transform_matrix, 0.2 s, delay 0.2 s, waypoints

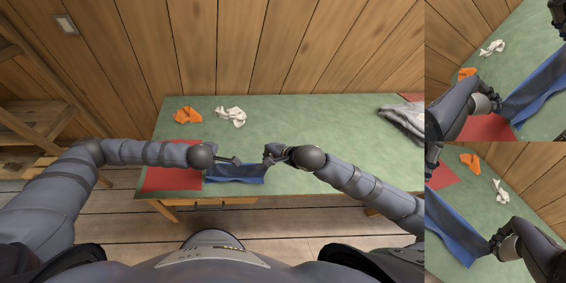R 428 -230 927, 0 0 -100, 99 17 0, 0, tips 16 37 124, 21 51 126, 5 50 126, -13 47 122, -27 49 110. L 430 1 928, 0 0 -100, -98 18 0, 0, tips 16 -41 126, 22 -52 126, 7 -50 127, -13 -47 122, -28 -49 109. Base. Head 0 52. Camera 125 0 1453, 62 0 -79, 0 -100 0
right matrix: -0.167 0.986 -0.001 0.428 0.986 0.167 -0.001 -0.230 -0.001 -0.001 -1.000 0.927; gripper: 0.000; thumb: 0.016 0.037 0.124; index: 0.021 0.051 0.126; middle: 0.005 0.050 0.126; ring: -0.013 0.047 0.122; little: -0.027 0.049 0.110
left matrix: -0.178 -0.984 -0.001 0.430 -0.984 0.178 -0.001 0.001 0.001 0.001 -1.000 0.928; gripper: 0.000; thumb: 0.016 -0.041 0.126; index: 0.022 -0.052 0.126; middle: 0.007 -0.050 0.127; ring: -0.013 -0.047 0.122; little: -0.028 -0.049 0.109
base: 0.000 0.000 0.000
head: 0.000 0.907

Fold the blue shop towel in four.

right matrix: -0.168 0.986 -0.014 0.427 0.986 0.168 -0.001 -0.232 0.001 -0.014 -1.000 0.955; thumb: 0.019 0.072 0.107; index: 0.019 0.030 0.116; middle: 0.005 0.040 0.120; little: -0.027 0.050 0.110
left matrix: -0.178 -0.984 -0.003 0.426 -0.984 0.178 0.001 0.002 0.000 0.003 -1.000 0.955; thumb: 0.019 -0.080 0.106; index: 0.019 -0.030 0.116; middle: 0.005 -0.037 0.120
